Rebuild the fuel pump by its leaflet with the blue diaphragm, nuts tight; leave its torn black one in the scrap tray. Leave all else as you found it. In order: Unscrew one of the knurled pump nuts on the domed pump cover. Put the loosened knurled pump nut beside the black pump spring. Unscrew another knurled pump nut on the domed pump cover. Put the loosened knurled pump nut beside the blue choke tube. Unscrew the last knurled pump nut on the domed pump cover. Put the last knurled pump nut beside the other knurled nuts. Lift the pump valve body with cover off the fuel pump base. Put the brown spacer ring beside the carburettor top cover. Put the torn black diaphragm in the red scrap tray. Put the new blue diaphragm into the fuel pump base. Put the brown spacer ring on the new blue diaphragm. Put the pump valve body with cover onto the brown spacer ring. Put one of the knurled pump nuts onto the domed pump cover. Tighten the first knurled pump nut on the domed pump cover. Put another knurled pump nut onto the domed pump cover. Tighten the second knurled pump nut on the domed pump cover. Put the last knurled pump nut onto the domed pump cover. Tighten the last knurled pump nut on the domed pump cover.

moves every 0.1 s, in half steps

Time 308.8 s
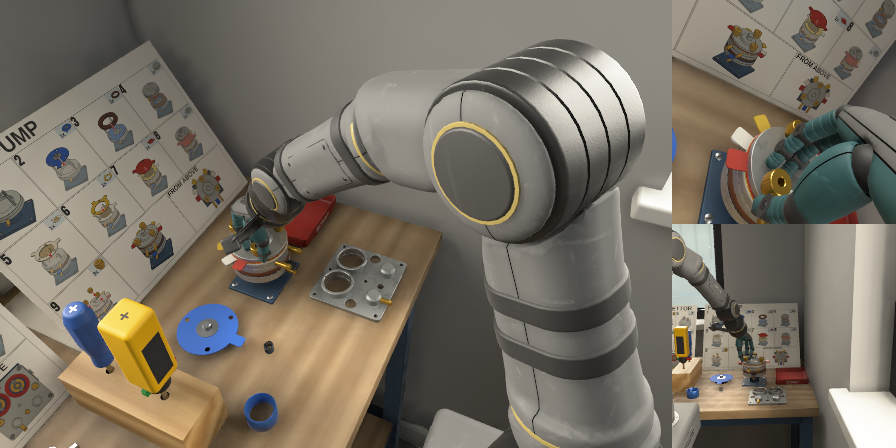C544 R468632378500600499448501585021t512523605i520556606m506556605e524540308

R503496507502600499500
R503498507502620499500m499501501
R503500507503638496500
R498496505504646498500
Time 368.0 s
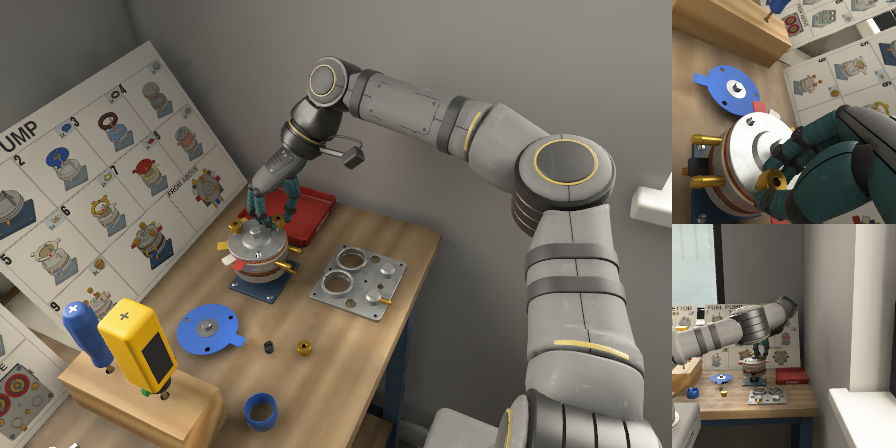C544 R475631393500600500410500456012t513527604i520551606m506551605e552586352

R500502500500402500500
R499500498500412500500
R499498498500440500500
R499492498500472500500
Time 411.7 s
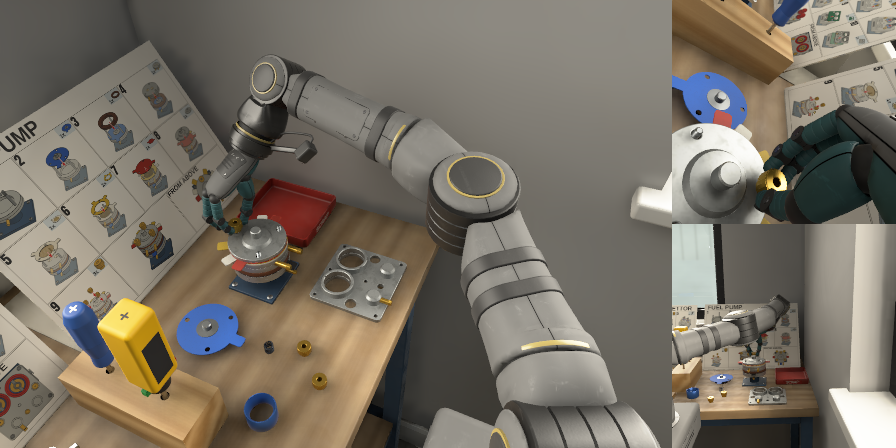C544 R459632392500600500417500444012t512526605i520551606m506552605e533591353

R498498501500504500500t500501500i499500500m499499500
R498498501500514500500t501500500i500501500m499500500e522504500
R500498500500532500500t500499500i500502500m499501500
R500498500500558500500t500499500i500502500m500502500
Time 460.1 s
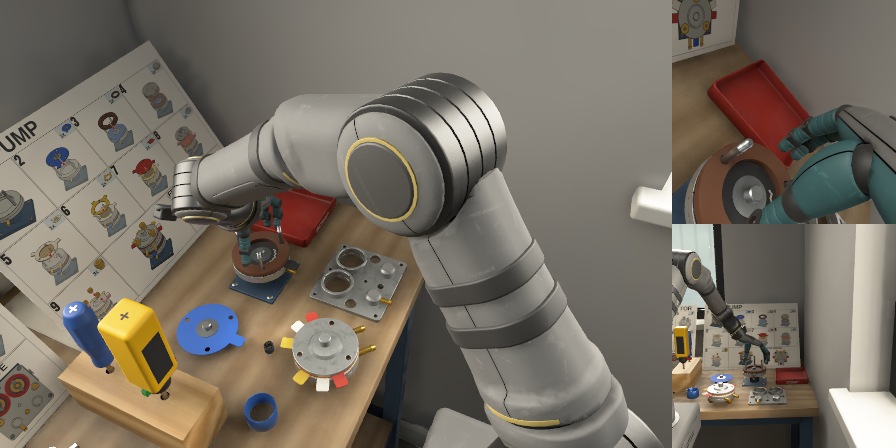C544 R467637389501600502534498594068t513499605i518577606m504581605e513551321

R500454500m500496500
R501456502t500503501i500496500m500497500
R498468501t500497498i500504499
hold
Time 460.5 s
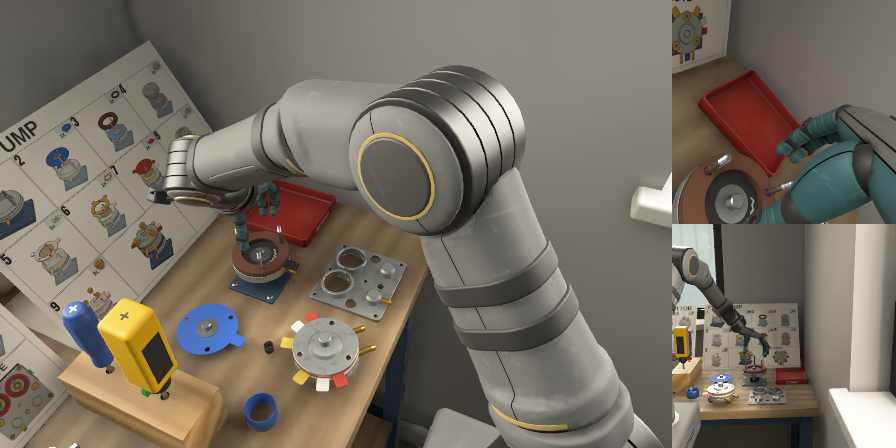C544 R467630389501600502534498594063t513501606i518575606m504578605e515549319

hold
Rt499500499
Rt499500500i500502500m500502500
Rt500495500i500507500m500507500
Rt500489498i500512498m500513499
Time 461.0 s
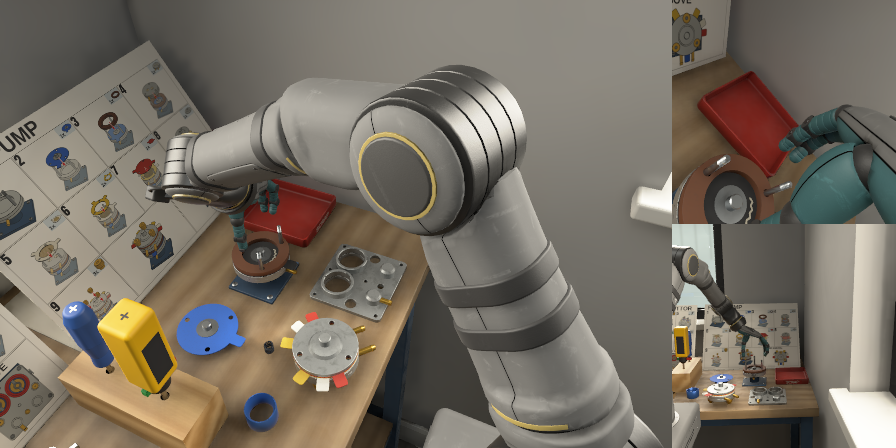C544 R467630389501600502534498594070t513498605i518581605m504580605e515549319

Rt500485495i500515495m500516496
Rt500487495i500512495m500513496
Rt500492496
hold
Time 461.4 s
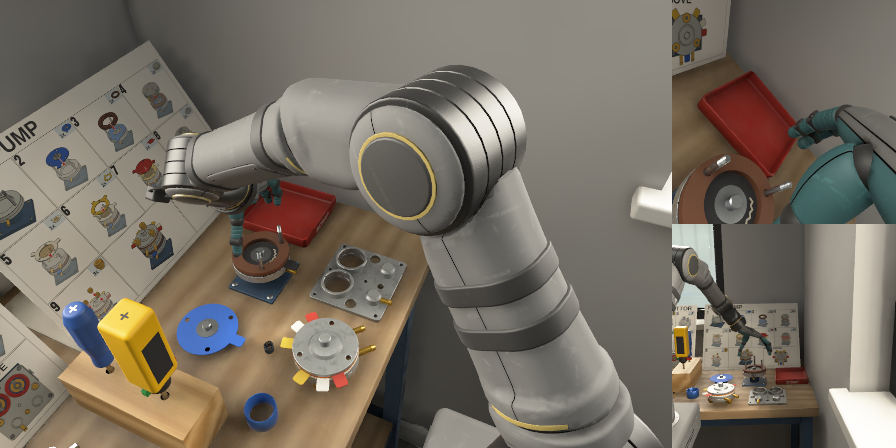C544 R467630389501600502534498594081t513483600i518596600m504597601e515549319

Rm500501499
hold
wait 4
R500508500
R500520500
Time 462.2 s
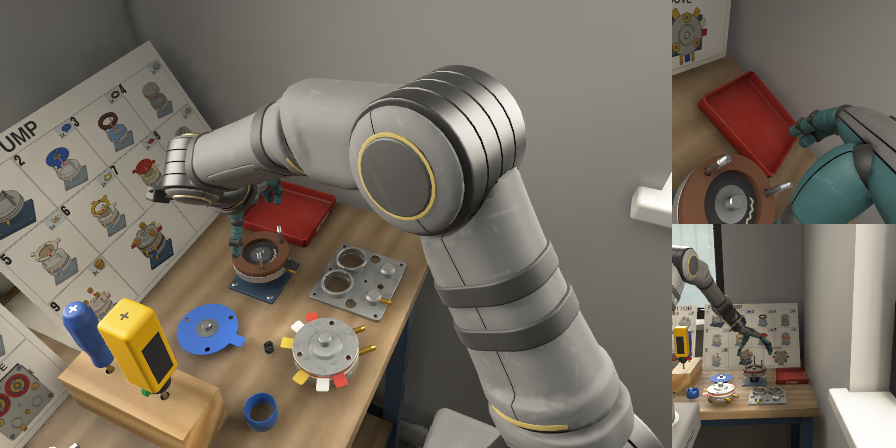C544 R467631389501600502534498594081t513482599i518597600m504598601e515549319

R500532500
R500536500
R500538500
R498536501
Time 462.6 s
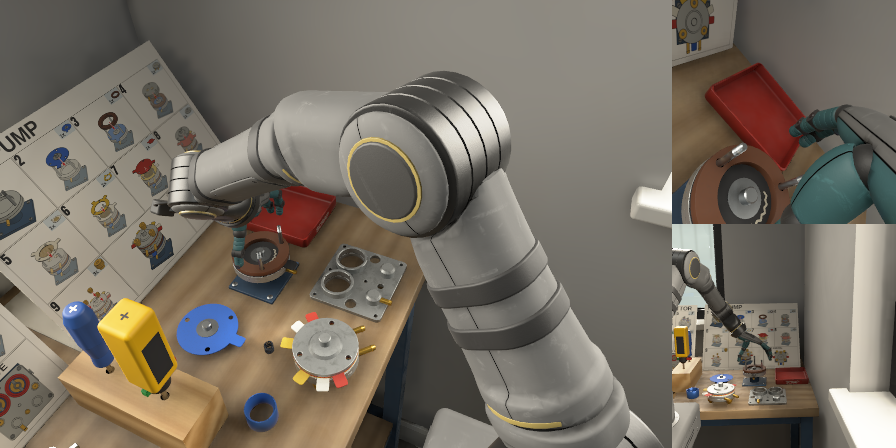C544 R467636389501600502534498594081t513482599i518597600m504598601e514550320

R500534500
R500532500
R500528500
R500526500
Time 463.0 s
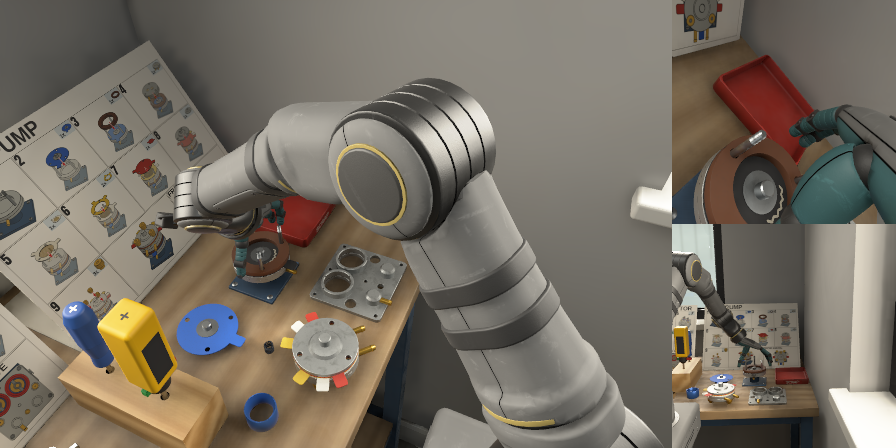C544 R467641389501600502534498594081t513482599i518597600m504598601e512552321

R500520500
hold
hold
hold
Ri500498500
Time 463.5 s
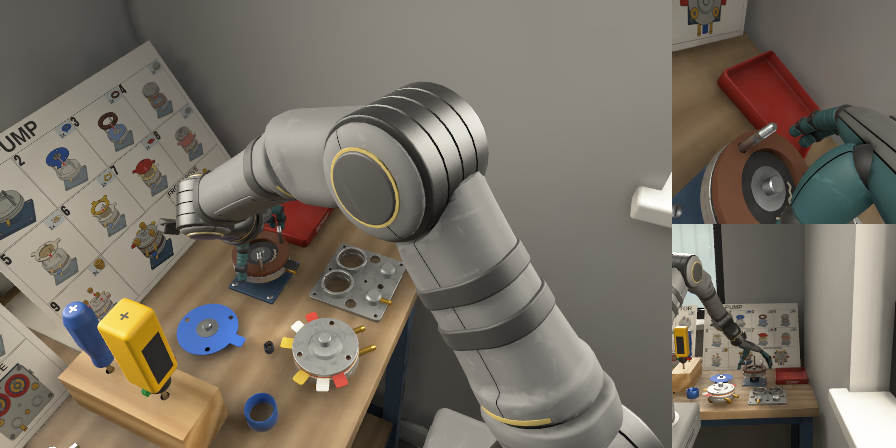C544 R467644388501600502534498594081t513482599i518597600m504598601e511553322

Rt500506503i500493504m500494503
Rt500512505i500489505m500489504
Rt500511505i500488504m500489504
Ri500488502m500490502
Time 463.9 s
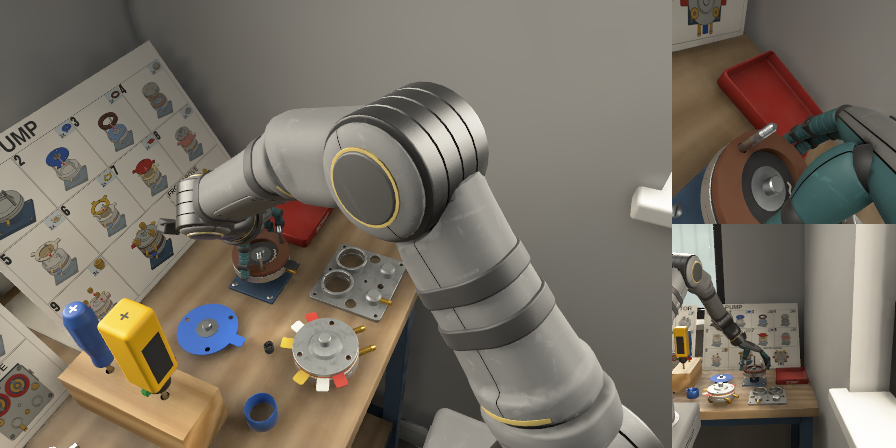C544 R467643388501600502534498594081t513489603i518587604m504587605e511553322

Rt500496498i500504499m500493501
Rt500500499i500496501m500499501
Rt500507502i499493501
Rt500513504i499489502m500498500
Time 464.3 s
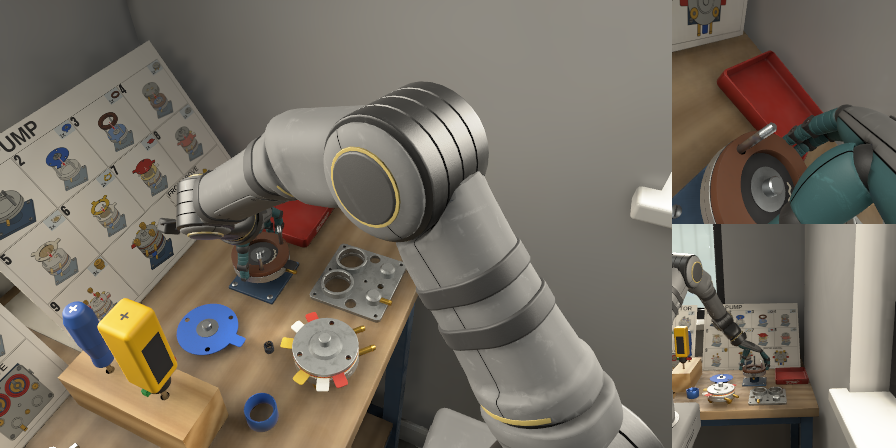C544 R467644389501600502534498594081t512488602i518584605m504586606e511553322

Rm500496500
hold
hold
R501492502t501511503
R501482502
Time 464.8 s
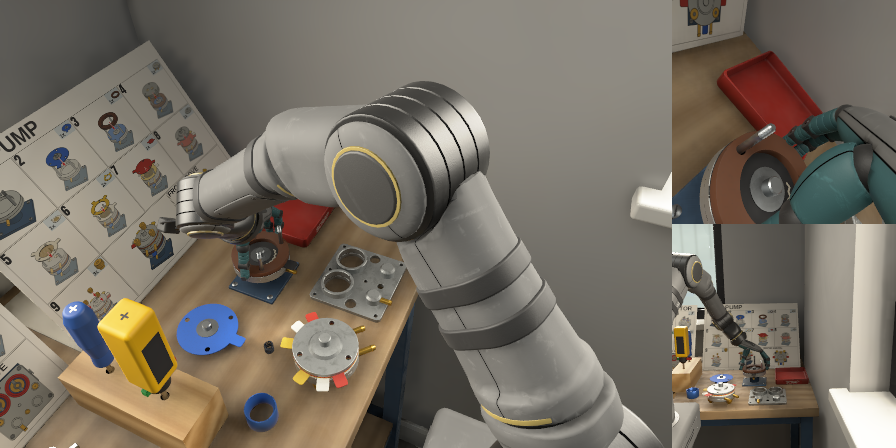C544 R467643389501600502534498594081t513489603i518585605m503585605e511553322

R501470502
R500462500
R500456500
R498452501
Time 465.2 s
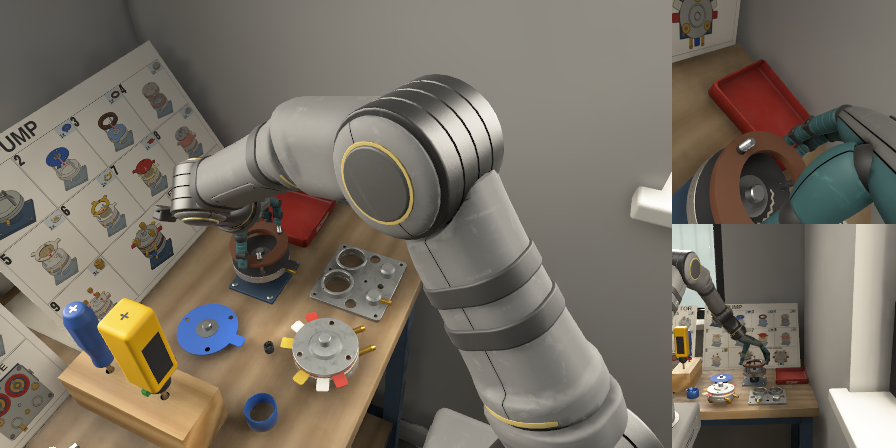C544 R467637389501600502534498594081t513489603i518585605m503585605e513551320

R498450501
R498452501
R500466500
hold
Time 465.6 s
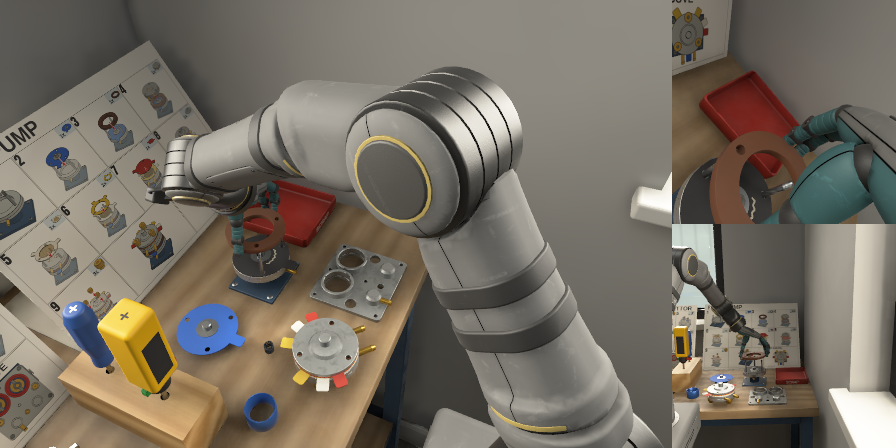C544 R467630388501600502534498594081t513489603i518585605m503585605e515549318

hold
R501498502t499511503
hold
hold
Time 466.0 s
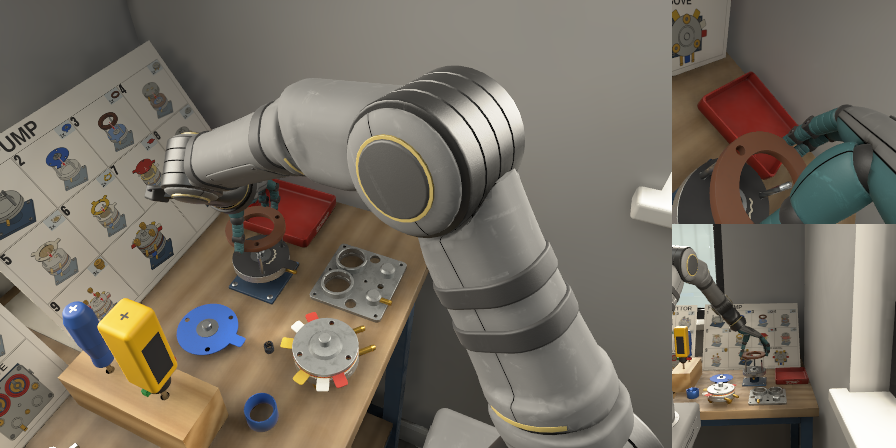C544 R467630389501600502534498594081t512489603i518585605m503585605e515548318

R530500517
R562500532500498500500
R587502547500490500500
R595502550500482500500
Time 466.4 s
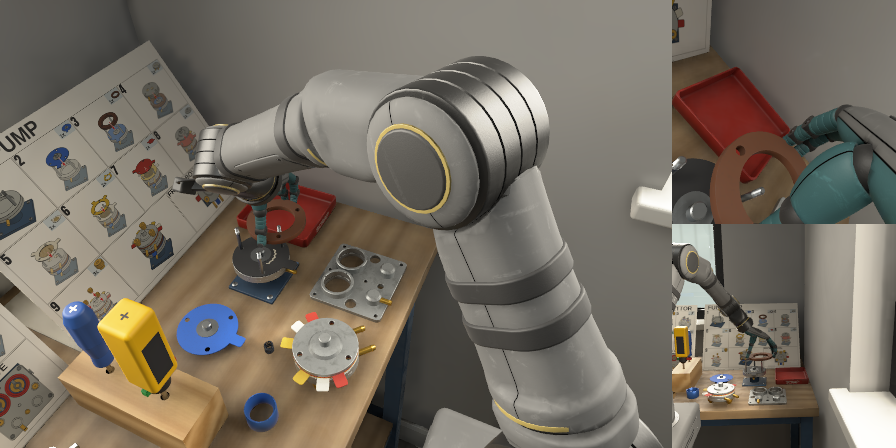C544 R476630394501600502532498595081t512489603i518585605m503585605e518547318

R593506551500468500500
R591510547500456500500
R589514546500440500500
R588518545498430501500
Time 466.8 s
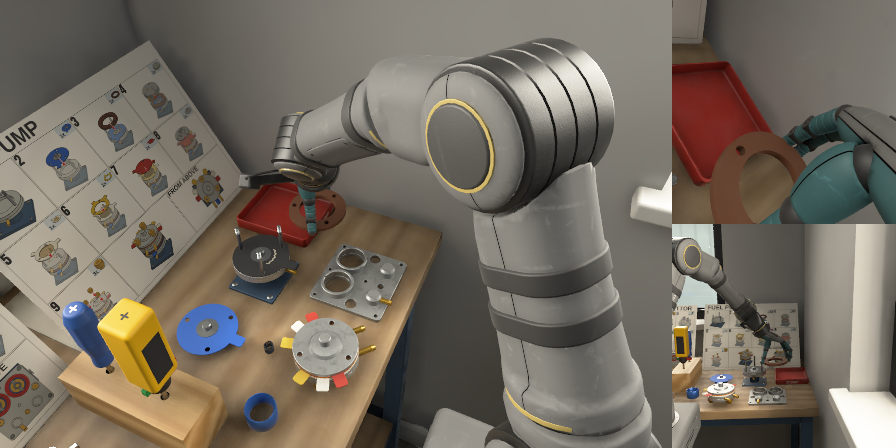C544 R491632401501600502506498600081t512489603i518585605m503585605e526544318

R585518544498426501500
R583522544501426502500
R575526542501432502500
R567534539504440503500
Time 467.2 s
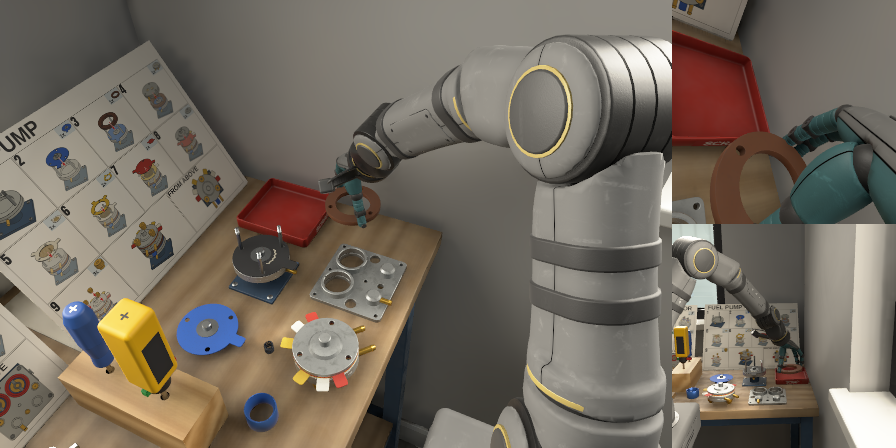C544 R504637408500600501467499594081t512489603i518585605m503585605e540545324

R555544531502454504500
R542556527502468504500
R528566518501482502500
R519570511
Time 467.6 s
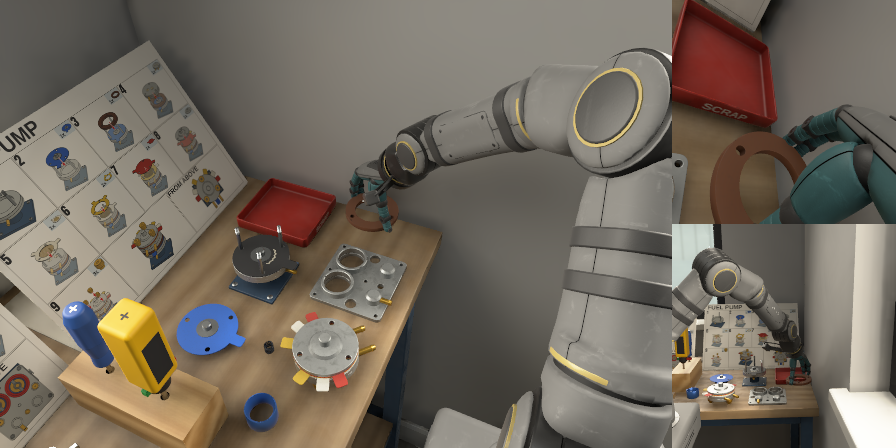C544 R511646412499600502451498587081t512489603i518585605m503585605e556553332

R512566506
R505556502
R503544501
R500534500
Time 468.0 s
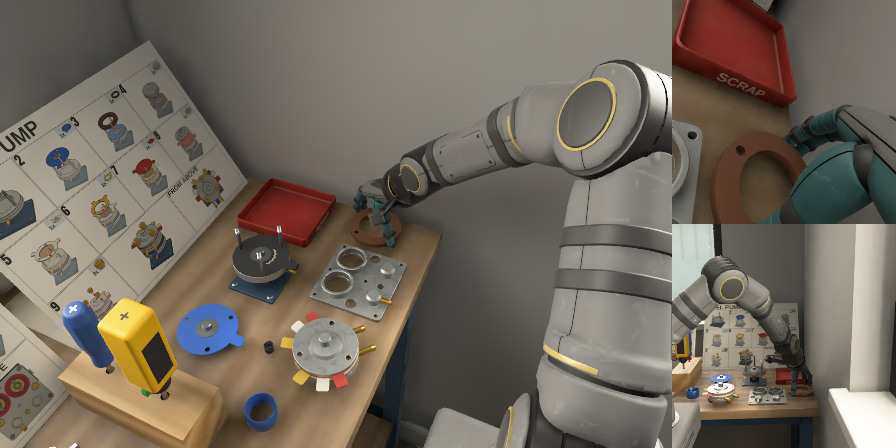C544 R512655412499600502450498587081t512489603i518585605m503585605e555558336

R500520500
Rt501511503i500493502
hold
hold
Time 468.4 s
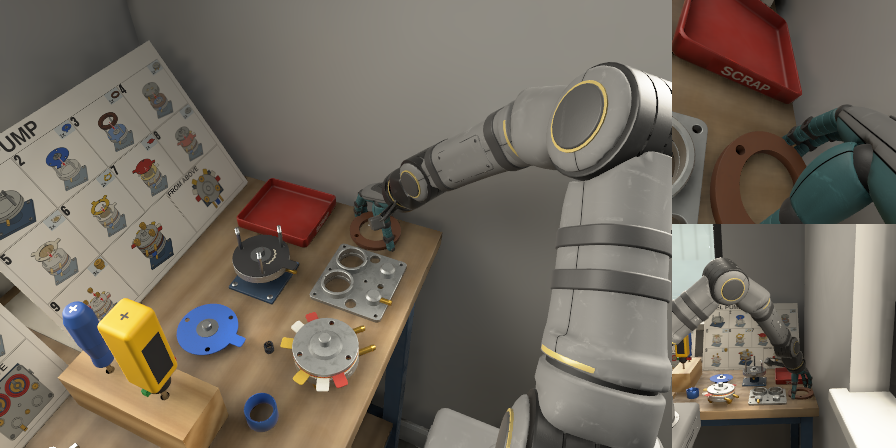C544 R512656412499600502450497587081t512488603i518585605m504585605e555559337

hold
Rt500505502i500496501m500498501
Rt499500500i499500500m499500500
Rt500499500i500501500m500501500
Rt500499500i500502500m500502500
Rt500498499i500502500m500503500
Rt500497498i500502499m500504500
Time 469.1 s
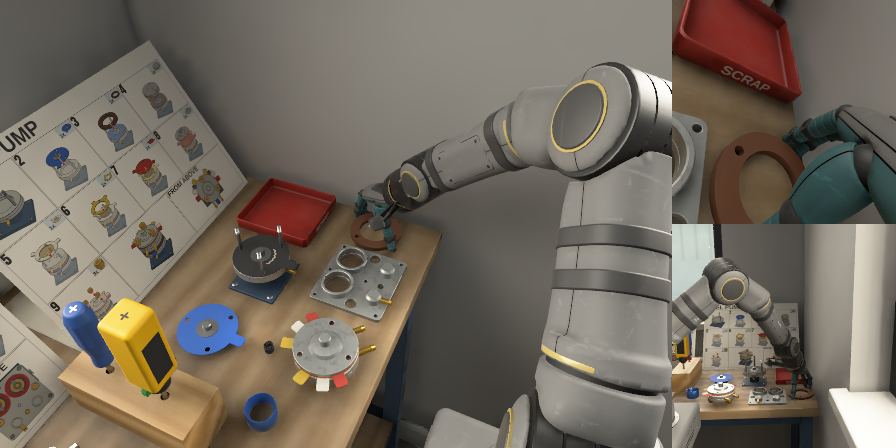C544 R513656412499600502450497587081t512485602i518588605m504586605e555559337

Rt500493496i500510495m500513495
Rt500495497m500515494
Rt501498499m500510495
Rm500502499
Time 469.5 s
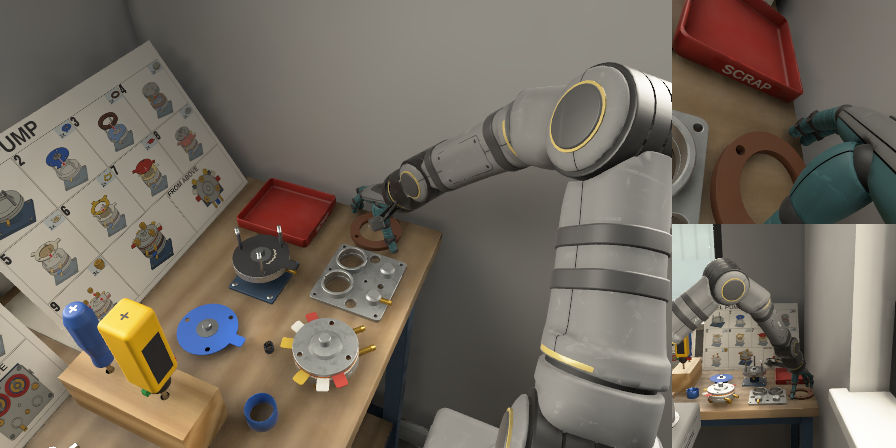C544 R512656412499600502450498587081t512480599i518597600m503600600e555559338

Rm500498501
hold
Rt500500499
hold
hold
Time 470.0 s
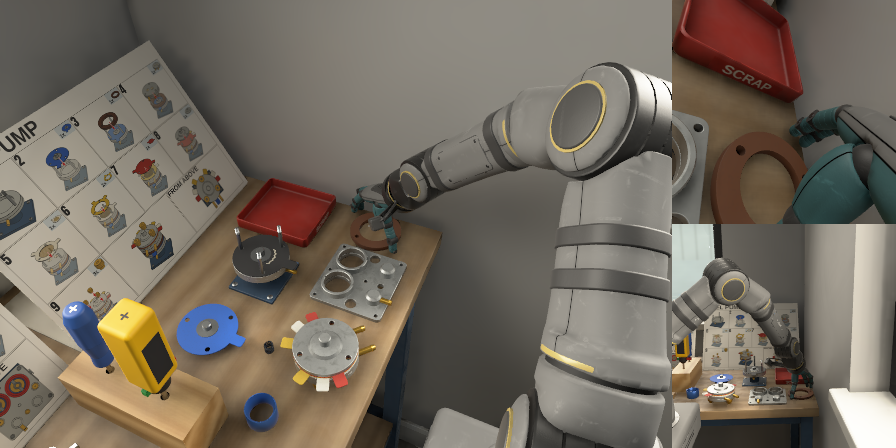C544 R512656412499600502450498587081t513481599i518597600m504598601e555559338

hold
R498490501
R498474501
R497450499
R497430499
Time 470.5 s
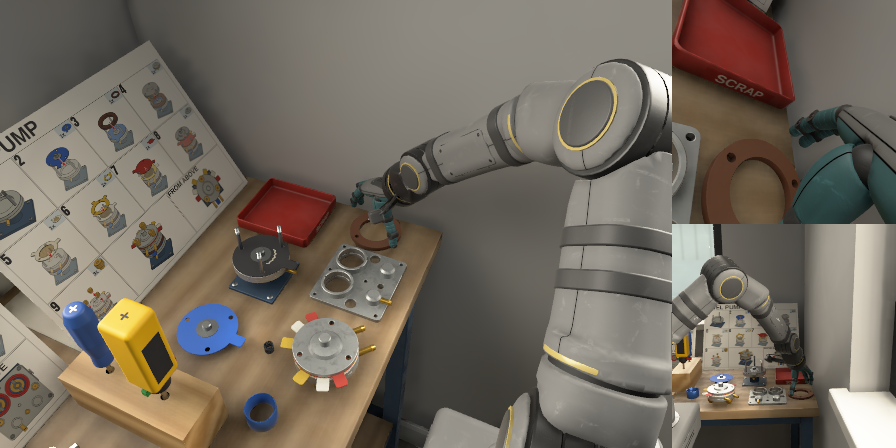C544 R512652412499600502450498587081t513481599i518597600m504598601e555558336

R492414497500498500500
R486406493500496500500e527474463
R473406486500488500500e528478467
R458416478500478500500e527488474
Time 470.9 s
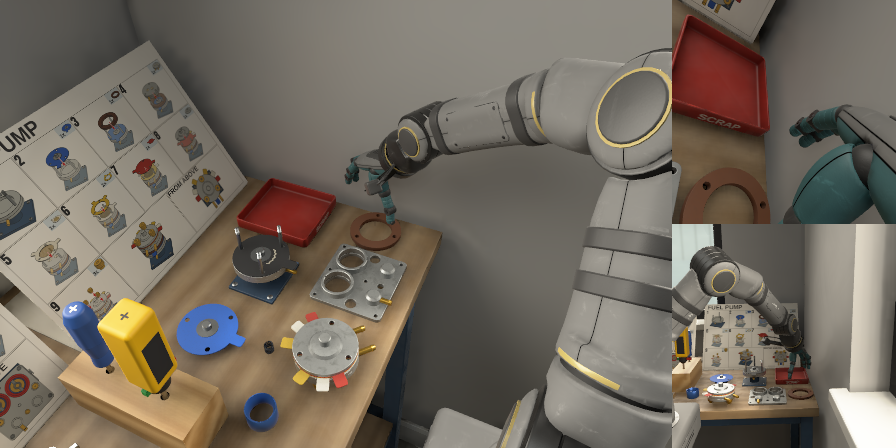C544 R510637411499600502447498585081t513481599i518597600m504598601e559553330

R443434469500464500500
R428454461499448498500
R417472456499436498500
R411484452500428500500
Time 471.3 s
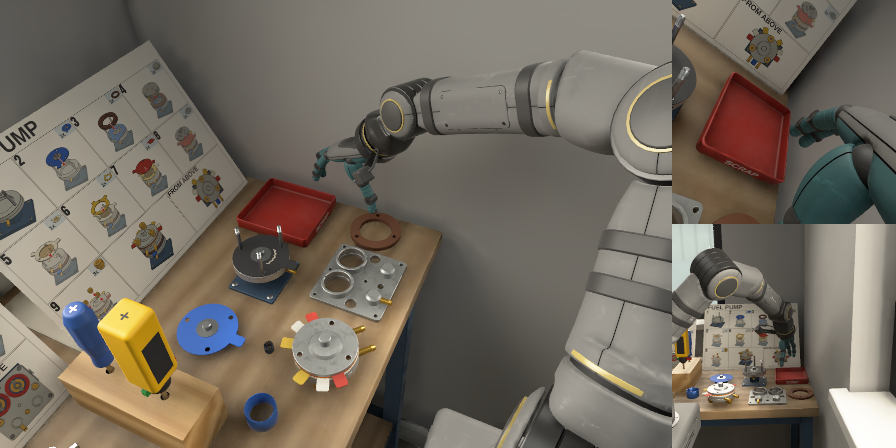C544 R498630405500600502425499567081t513481599i518597600m503598601e563555330

R408490451498424501500
R405492450498422501500
R405492450497420499500
R403494449500420500500
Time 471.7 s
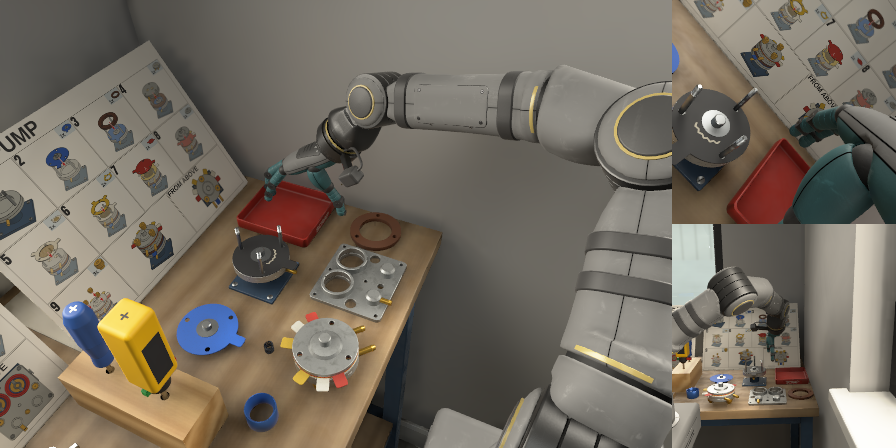C544 R483629397500600501404500529081t513481599i518597600m503598601e565564338

R404494448498420501500
R404496448498420501500
R422496457498434501500
R449498471500458500500
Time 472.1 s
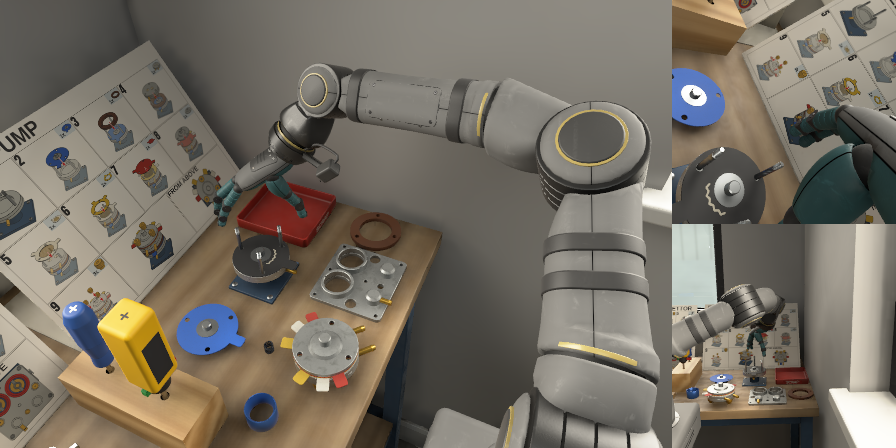C544 R469628389500600500401500487081t513481599i518597600m504598601e556573346

hold
hold
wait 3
Rt500501501i500499501
Rt500503502i501496502m501498501
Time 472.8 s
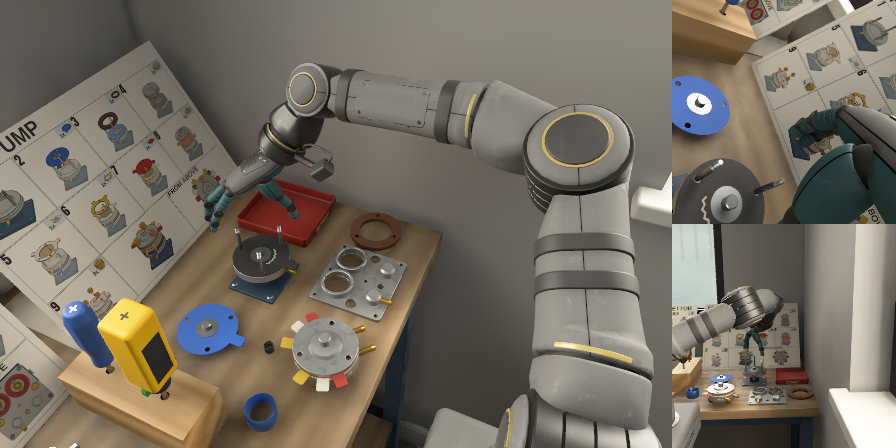C544 R467628388500600500402500483081t513482599i518597600m504598601e554575348

Rt500506504i502493504m501495503
Rt500507504i502493504m502493504
Rm501494503
hold
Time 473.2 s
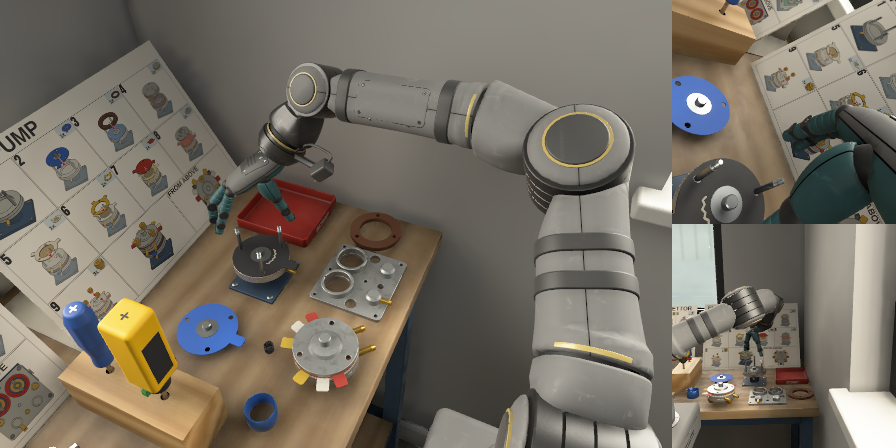C544 R467628388500600500402500483081t513489603i520590604m505590605e554575348

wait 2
R498502501t500503501i500494501m500496500
R498506501t500508501i500489501m500491500
R498510501t500513501i500486501m500487500
R500510500t500514500i500488500m500487500
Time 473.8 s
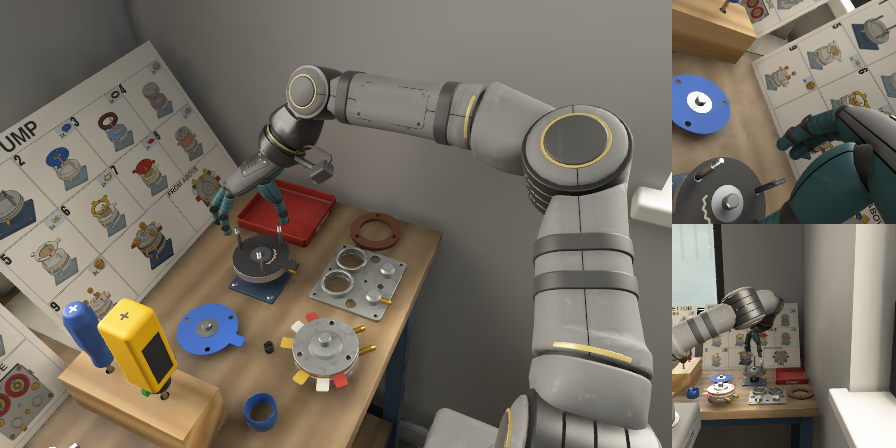C544 R467629388500600500402500483066t513500605i520576605m505579605e554575348

R500510500t499511500i500488500m500488500
R500508500t499512500i500489500m500488500
R500506500t500513500i500488500m500488500
Rt500512500i500488500m500488500
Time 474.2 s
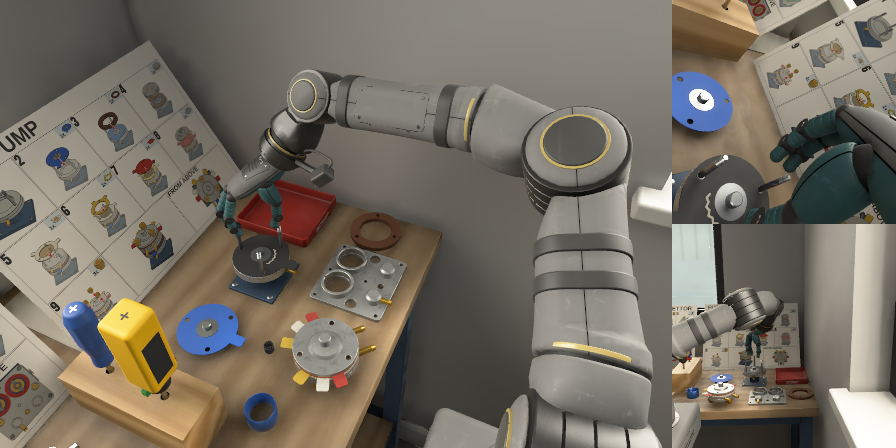C544 R467630388500600500402500483036t513514605i520562606m505564605e554575348

Rt500510500i500494500m500489500
Rt500503500i500495500m500495500
Rt500503500m500496500
Rt501503499i500497499
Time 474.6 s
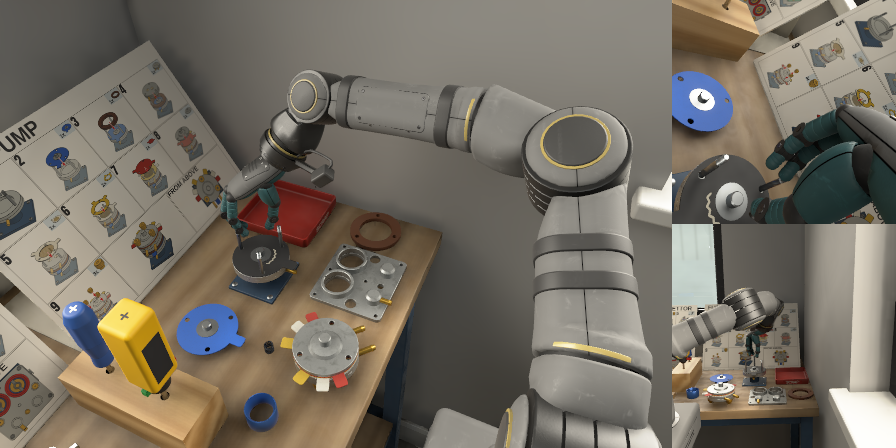C544 R467630388500600500402500483023t513520605i520555606m505556605e554576348

Rt502517495i499491497m500492497
R497500499t500502500i500499500m500499500
Rt501512497i499495499m500495498
Rt499494502i500505501m500504501
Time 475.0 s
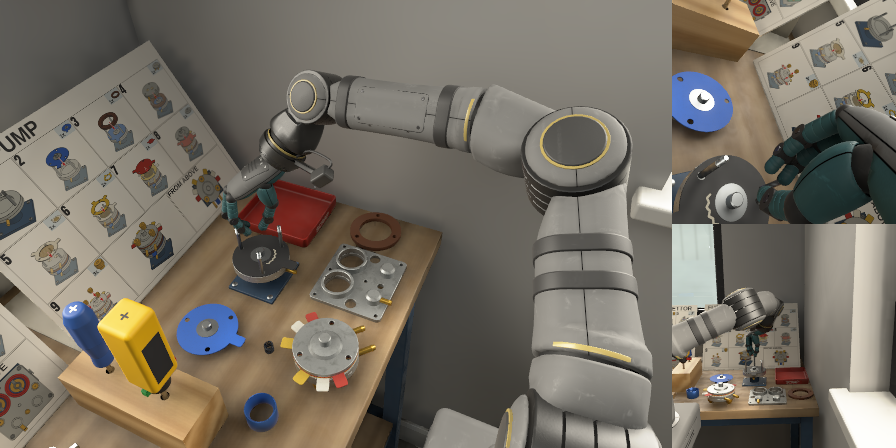C544 R467630388500600500402500483008t514531603i519550604m505551604e554576348

Rm500503501
hold
hold
R500520500e503516507
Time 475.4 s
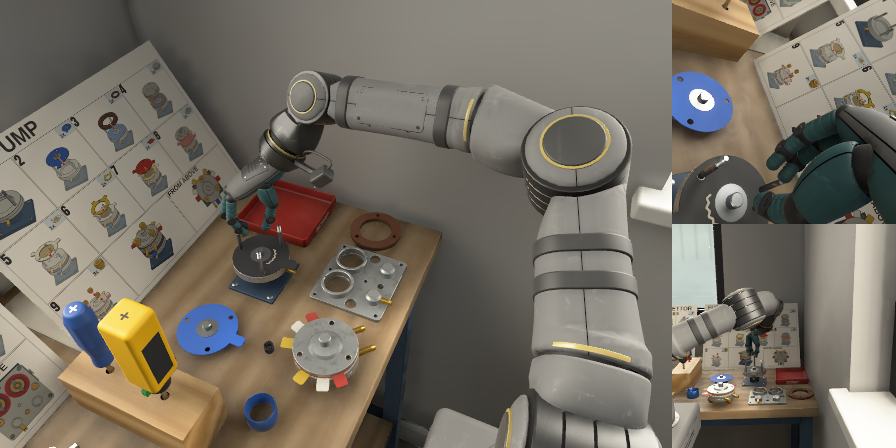C544 R467630388500600500402500483019t513524604i520555605m505555605e554576348

R500540500
R500554500
R500554500500498500500
R500548500
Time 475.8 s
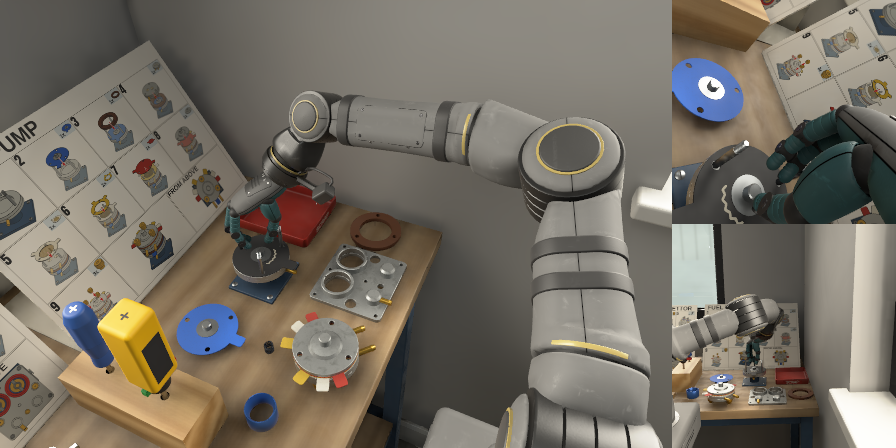C544 R467638388500600500402500482019t513524604i520555605m505555605e554579349

R502542499
R500528500
hold
hold
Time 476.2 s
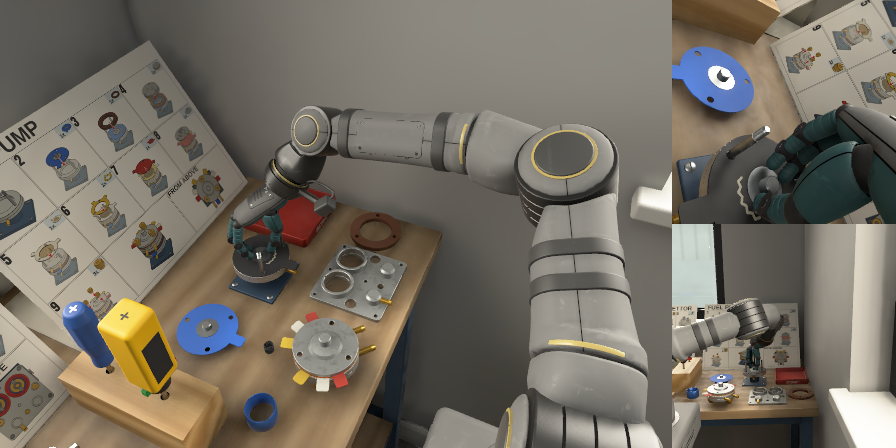C544 R467643388500600500402500482019t513524604i520555605m505555605e554582350

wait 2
Rt500505500i500496500m500496500
hold
Rt500505500i500496500m500495500
Rt500504500i500496500m500495500
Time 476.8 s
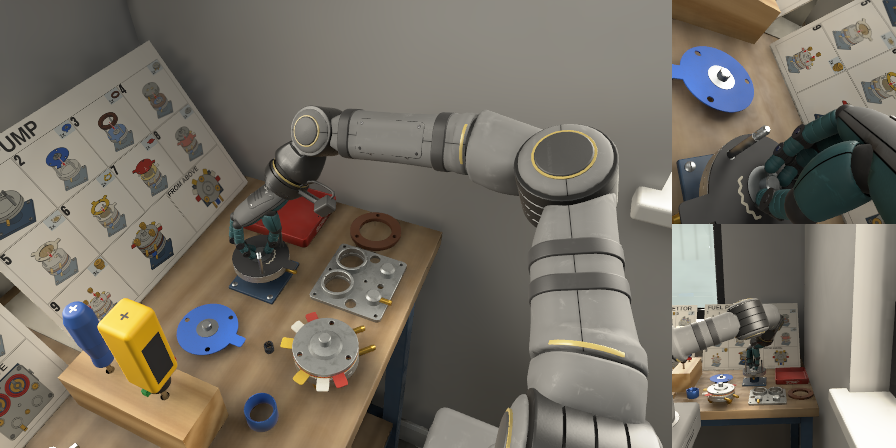C544 R467643388500600500402500482011t513528604i520552605m505551605e554582350

Rt500504500i500496500m500495500
Rt500501500i500496500m500499500
Rt500502499i500501500m500499499
Rt500506498i500499499m500497498
Rt501510497i499497499m500495498
hold
Rt501508498
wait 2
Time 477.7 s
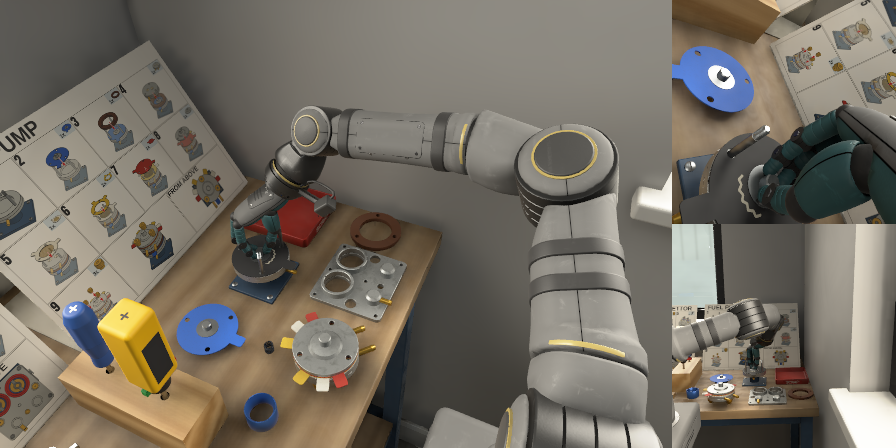C544 R467643388500600500402500482006t513530604i520549605m505548605e554582350

R500486500
R500474500
R500460500
R500456500
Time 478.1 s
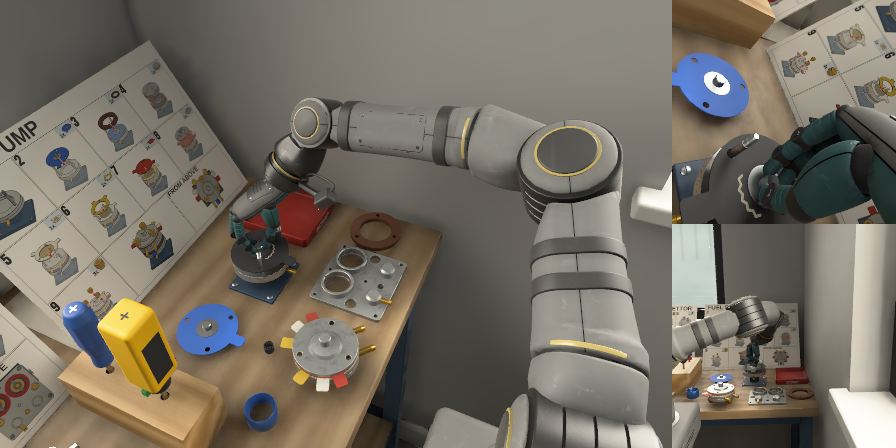C544 R468639388500600500402500482006t513530604i520549605m505548605e555580350

R498456501
R497456499
R497456499
R497458499
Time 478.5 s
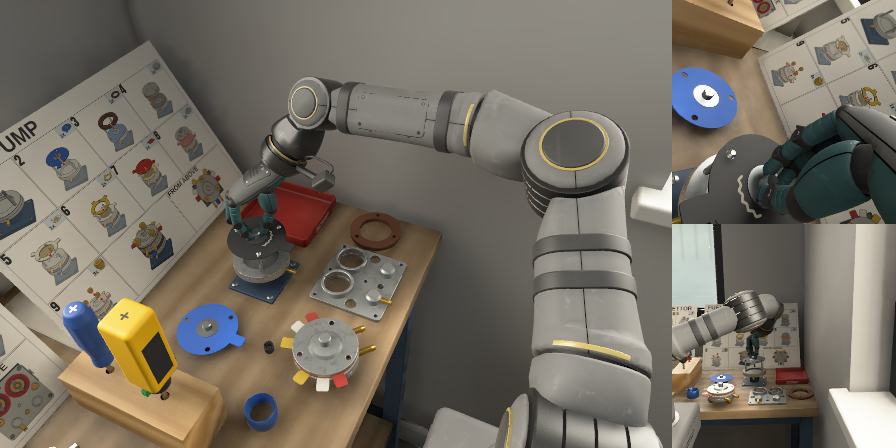C544 R467632388500600500402500482006t513530605i520549605m505548605e554577349

R500470500
hold
hold
hold
hold
